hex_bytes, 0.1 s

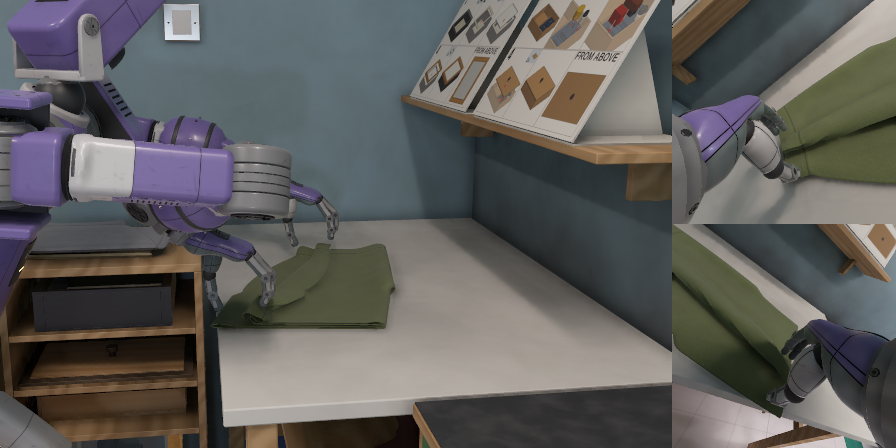R -153 423 1295, 18 98 0, 98 -18 2, 63, tips 15 8 124, 21 86 125, 4 86 125, -12 85 122. L -48 418 1715, 21 98 1, -98 21 -2, 63, tips 15 -8 124, 21 -85 126, 4 -86 125, -12 -86 122. Base. Camera 463, 0 22 98, 100 -1 0

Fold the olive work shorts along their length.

8027E07FA81A8088005888008008008008008008008008008008008008018177F77D07F780257E800800800800800800800800800800800800800800800
